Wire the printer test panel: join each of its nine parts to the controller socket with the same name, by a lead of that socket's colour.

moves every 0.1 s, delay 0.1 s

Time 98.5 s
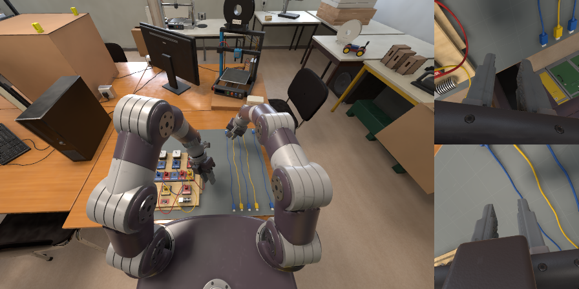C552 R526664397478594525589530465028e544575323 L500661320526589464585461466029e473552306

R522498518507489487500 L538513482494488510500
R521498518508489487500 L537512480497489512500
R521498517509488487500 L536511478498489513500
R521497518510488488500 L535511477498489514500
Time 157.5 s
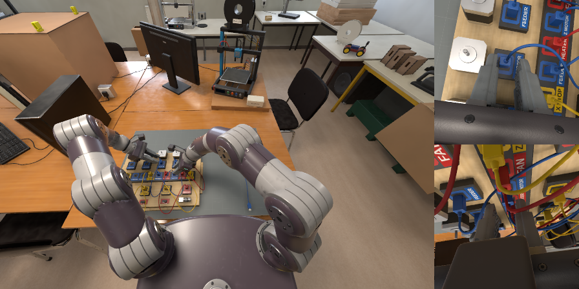C552 R454662342442581498505502400024e518567303 L428663355561579502504499400023e419568313

R531470515509491494500 L522465492492492506500
R537475520512489496500 L533468489489490505500
R540479524513487496503 L540472488486488504503
R541482525514486497500 L544474487485487503500
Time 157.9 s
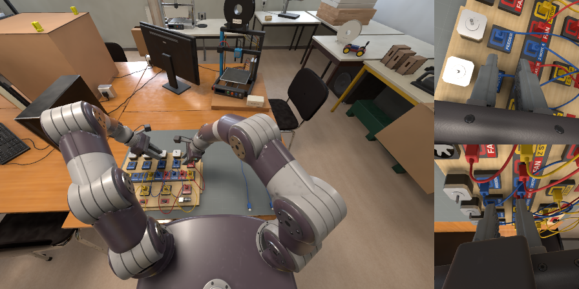C552 R468652350447585503520516403027e526559302 L439651352554584498519485403025e430554308

R541484525514486497500 L545474487485487503503
R540490522512486496500 L545474486486488502500
R540497521511485495500 L546476485486488502500
R540506519510485493500 L545484485486488503500
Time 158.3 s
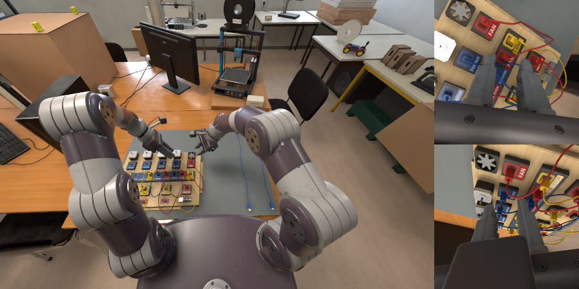C552 R484647360450586508540531414027e534557303 L457640346551585490537468413028e442545302

R539513518509485491500 L543494484487488505500
R539517517508484490500 L543506482488488507500
R538518516508484491500 L541515481488489509500
R538518516509484491500 L540520480488489510500
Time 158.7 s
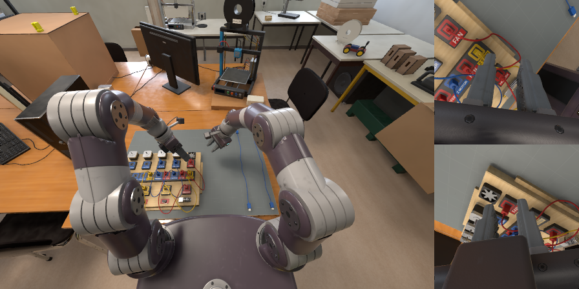C552 R500653367459591508562535429027e538560308 L474642339544588483555459427028e453543299

R538518516509484491500 L540522479488489510500
R538518517510484492500 L541522479487489509500
R538519517511484493500 L541523478486489508500
R537517518511485493500 L541522479486489508500
